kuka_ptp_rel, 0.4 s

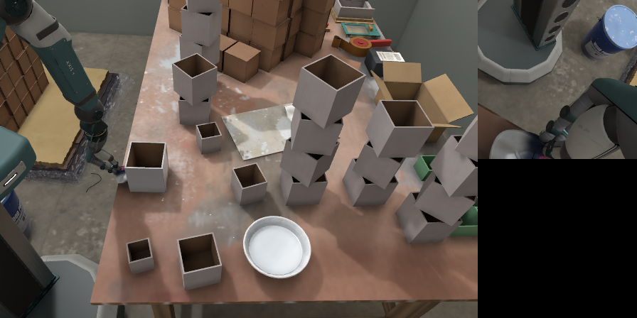R joints -79 51 118 11 -119, 172 380 803, 57 18 -80, -76 -24 -60, 0, tips 12 36 124, 23 45 124, 5 49 126. Torso joints 711. Base. Camera 780 -154 1709, -23 63 -74, 91 42 8

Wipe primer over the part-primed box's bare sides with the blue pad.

PTP_REL {A1 -0.73, A2 -12.35, A3 3.67, A4 8.71, A5 0.73}
